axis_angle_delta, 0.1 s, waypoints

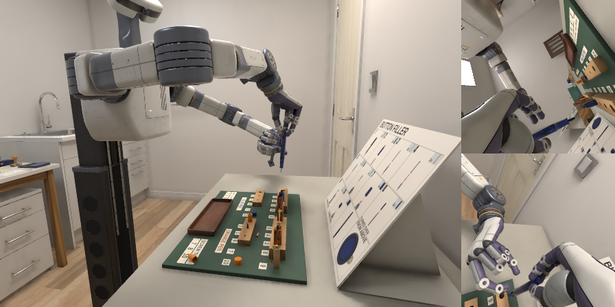R 544 28 1028, -1 1 -100, 71 71 0, 3, tips 14 37 124, 23 53 125, 6 58 125, -10 43 56, -22 42 51. L 526 57 958, 54 -84 -9, 82 54 -17, 30, tips 15 -24 125, 23 -69 126, 6 -70 125, -10 -40 66, -21 -39 60. Base. Camera 570 -825 1121, -22 96 -18, 97 22 -3

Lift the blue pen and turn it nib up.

right position: 0.0 -0.1 -0.1; rotation: -0.33 0.94 0.02 0.7; gripper: 0.0; thumb: 0.0 0.8 -0.2; index: -0.1 -0.4 -0.2; middle: 0.0 -0.6 -0.3; ring: 0.1 -0.1 0.1; little: 0.1 -0.1 0.1
left position: 0.0 0.2 0.2; rotation: 0.09 -1.00 0.01 9.7; gripper: 3.0; thumb: 0.0 0.0 0.0; index: 0.0 0.0 0.0; middle: 0.0 0.0 0.0; ring: 0.0 -0.1 -0.1; little: 0.0 0.0 -0.1
base: 0.0 0.0 0.0
